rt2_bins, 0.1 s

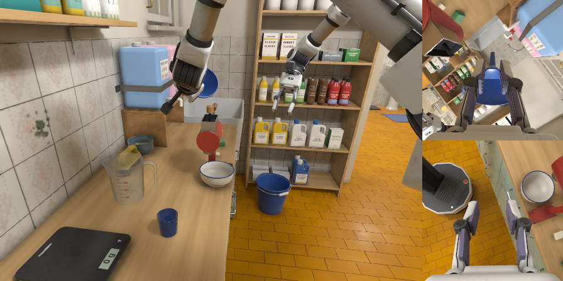R 572 -112 291, -25 62 -75, 89 45 7, 40. L 720 189 352, 76 -46 -46, 65 43 63, 21. Camera 51 615 537, 72 -57 -40, -61 -79 1

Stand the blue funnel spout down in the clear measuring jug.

0 131 128 131 130 126 126 149 131 140 125 119 140 150 229
